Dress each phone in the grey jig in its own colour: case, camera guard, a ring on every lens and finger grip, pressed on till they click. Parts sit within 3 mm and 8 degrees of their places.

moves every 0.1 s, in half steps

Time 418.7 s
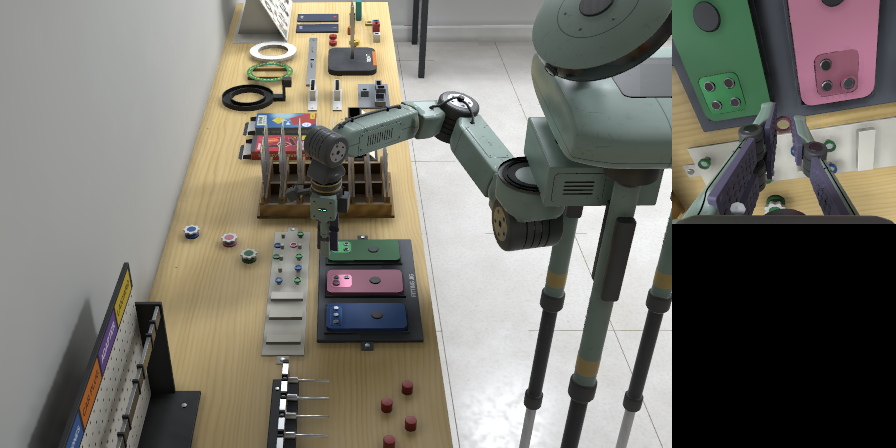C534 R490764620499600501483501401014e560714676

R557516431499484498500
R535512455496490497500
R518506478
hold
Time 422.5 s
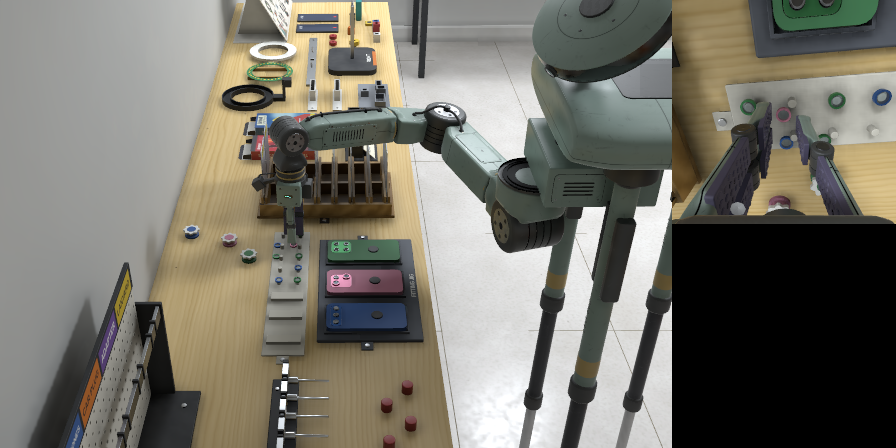C534 R469771645500600500491500400023e554719674

R500534500
R502522499
R500512500
hold
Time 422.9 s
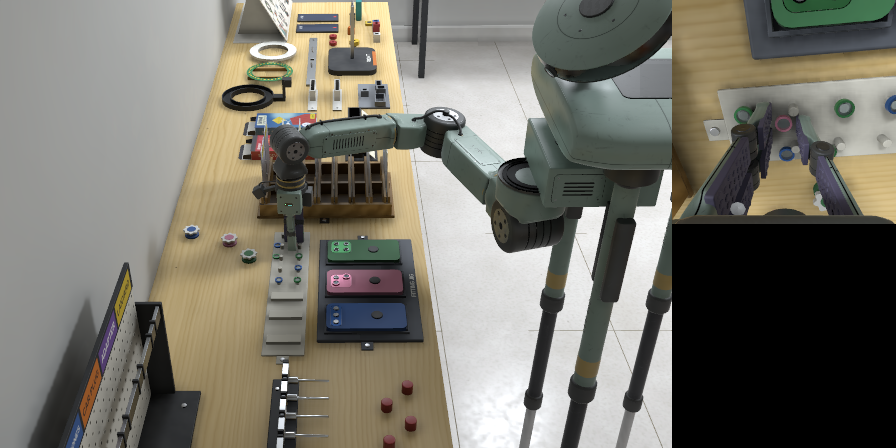C534 R469775645500600500491500400023e554722674

R500502500
hold
hold
R500500500500500500487
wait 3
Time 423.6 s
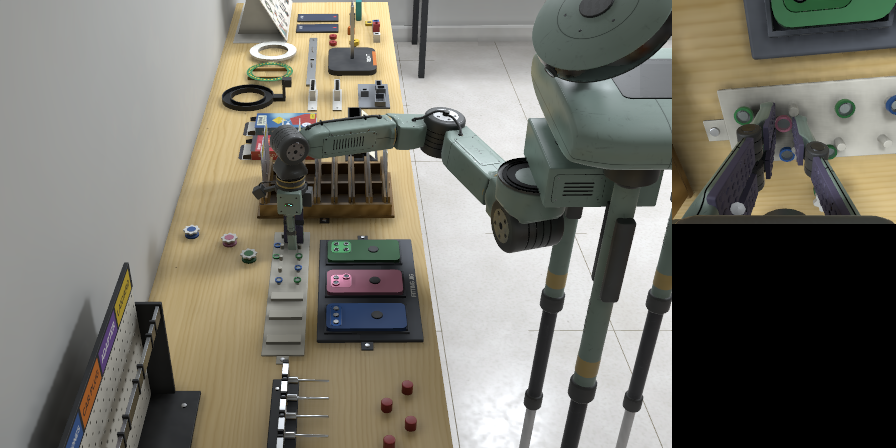C534 R469775645500600500491500400015e554723674

hold
hold
R500500500500500500494
hold
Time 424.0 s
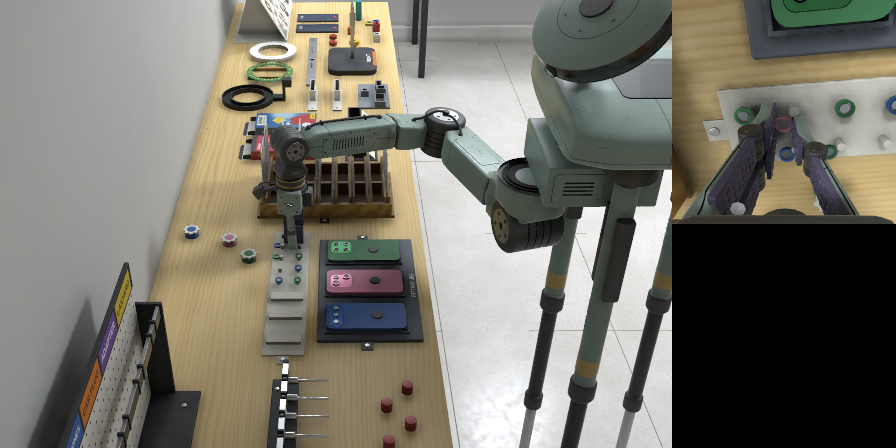C534 R469775645500600500491500400014e554723674

R500488500
R500468500e499476498
R512454483
R530456453
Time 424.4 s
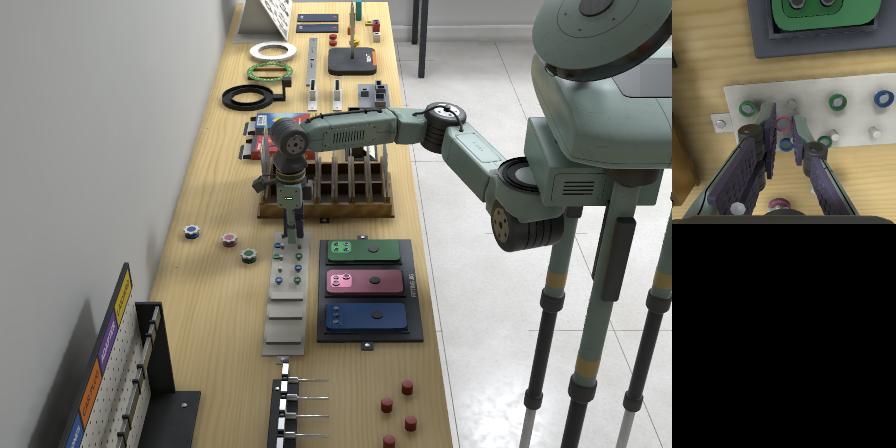C534 R469771645500600500491500400014e554719674

R551464425
R566474406e512478501
R573488396e510484502
R574502393e499492498
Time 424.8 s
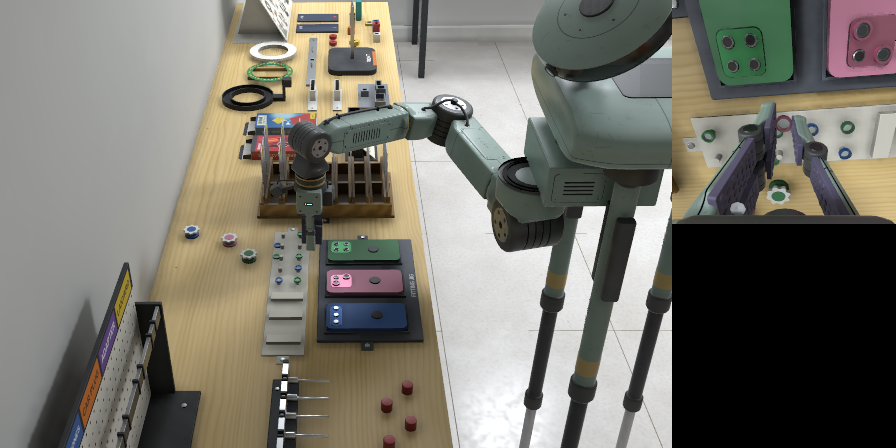C534 R482764626499600501491501400014e557715675

R566510404e492500497
R550512427e488498495
R535510451
R517506476
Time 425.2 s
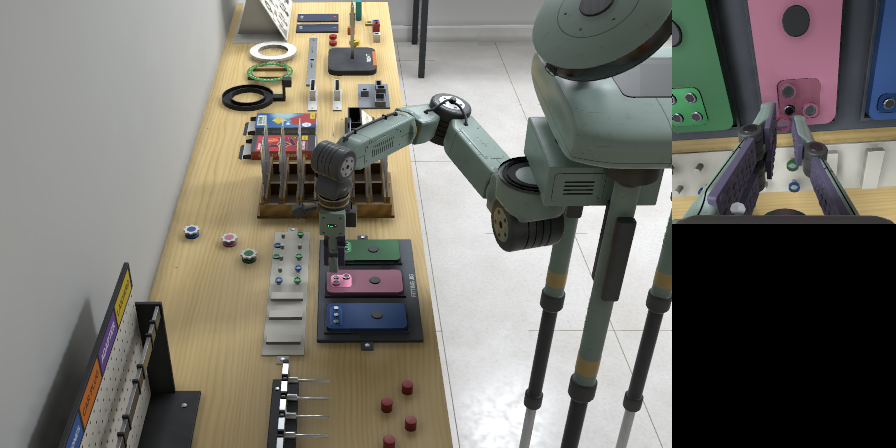C534 R492766611499600501491501400014e556714674

hold
hold
hold
R498512501
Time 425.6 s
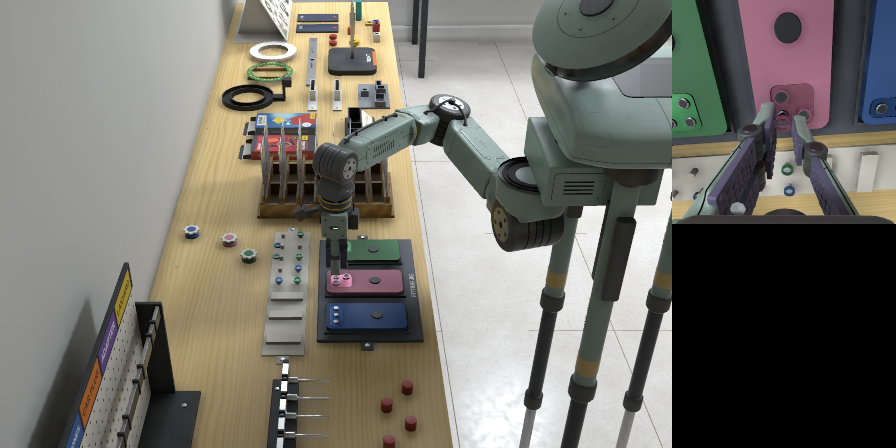C534 R493766609500600500491500400014e555715674

R498520501
R500520500
R500514500
R500508500
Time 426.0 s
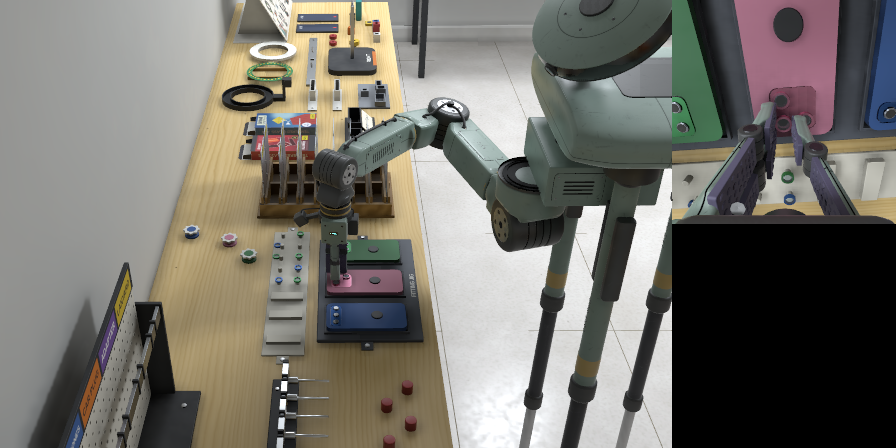C534 R493770609500600500491500400014e555717674

hold
R500502500
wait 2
R500502500500500500510
R500502500500500500505
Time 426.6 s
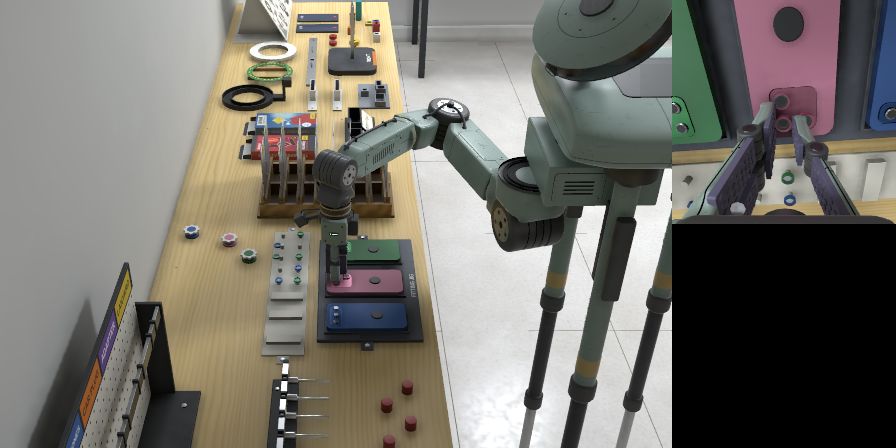C534 R493770609500600500491500400017e555717674

hold
hold
R500500500
R500494500
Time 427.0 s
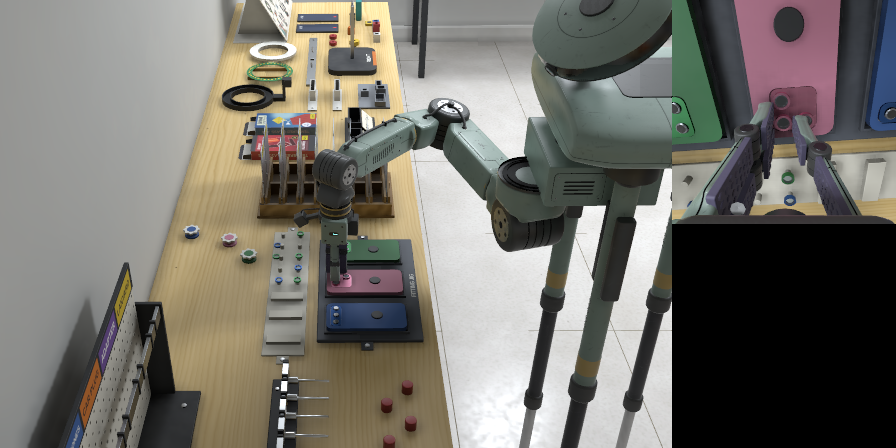C534 R493770609500600500491500400019e555717674

R499492507
R502494521
R504500525
R501506515
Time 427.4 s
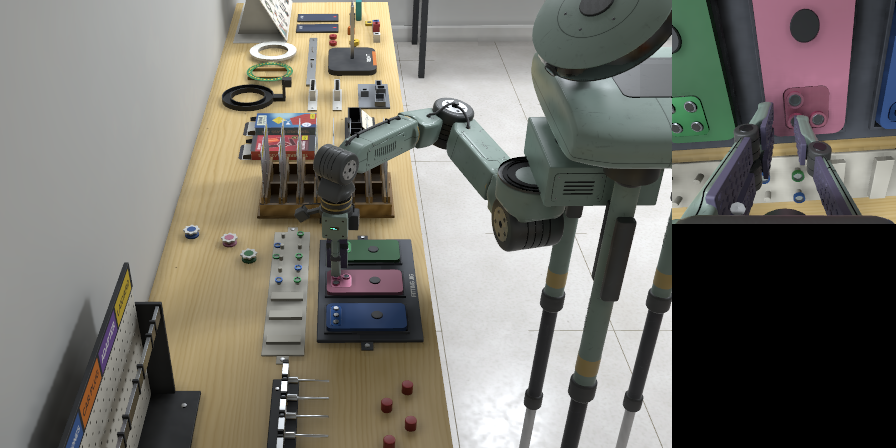C534 R494769613500600500491500400019e558717675

R500510504
R500514500
R500514500
hold
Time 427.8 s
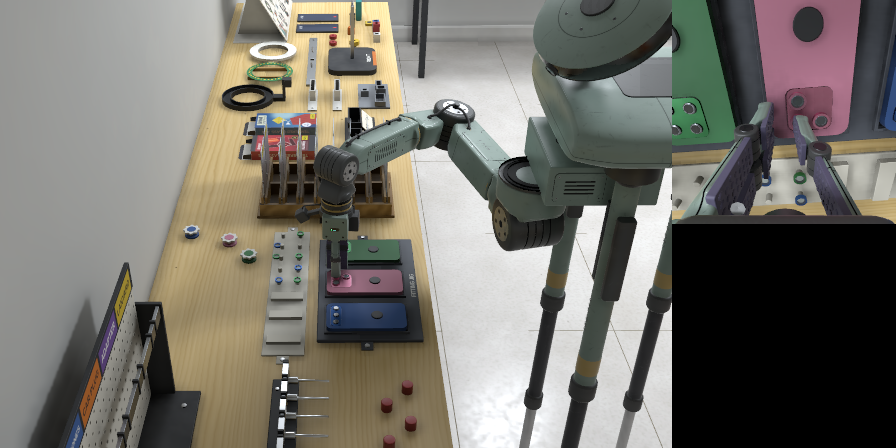C534 R493770613499600500491500400019e558718676

R500512500
hold
hold
R500494500e495486496
R496478500502504499500e492476493
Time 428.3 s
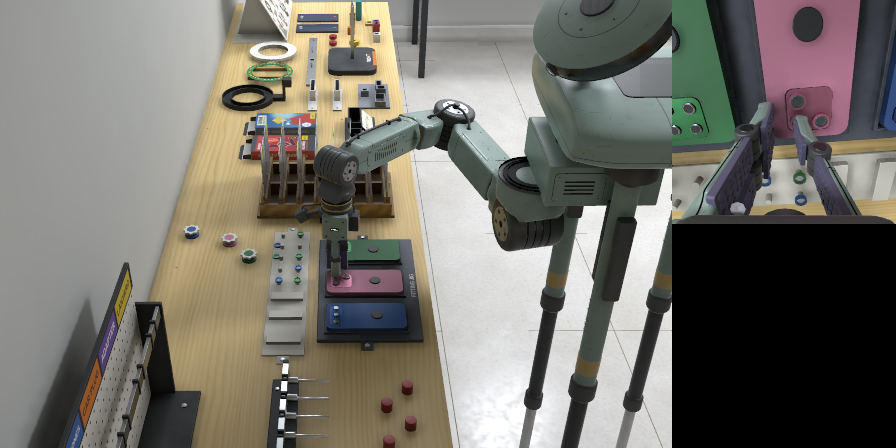C534 R494770613500600500491499400019e558718676

R473470496502520499500e477476489
R448474491500538500500e456476480
R424490487500552500500e442478474
R418502488500556500500e437486469
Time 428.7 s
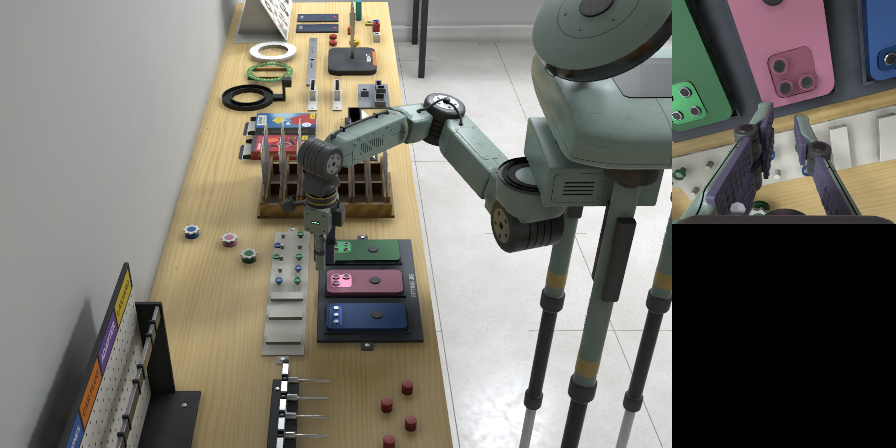C534 R484765611500600500468500405019e550713672

R429508489500550500500e444490470
R446508491501540502500
R470506495501522502500
hold
